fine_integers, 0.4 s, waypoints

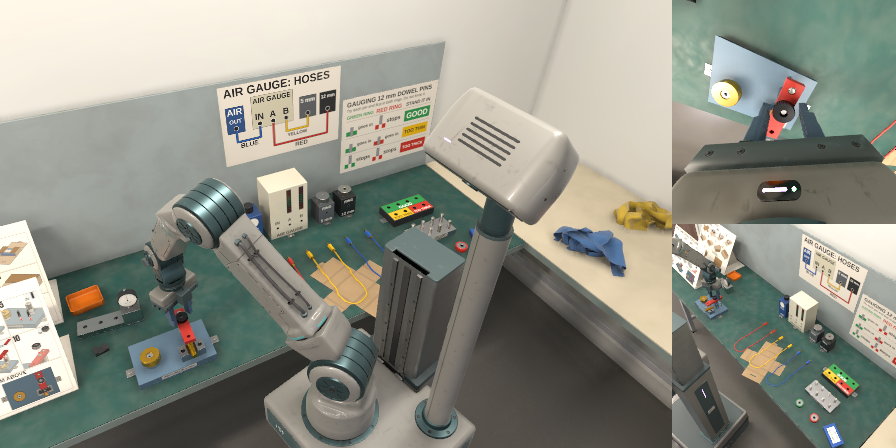R 181 -478 916, 0 0 -100, -96 -28 0, 42. Base. Camera 460 385 1908, -53 -56 -63, -74 67 3
18139,-47773,91629,25095,-18889,-10,4217,0,0,0

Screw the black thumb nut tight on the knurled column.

18140,-47781,91618,30718,-6526,-13,4217,1,-4,0
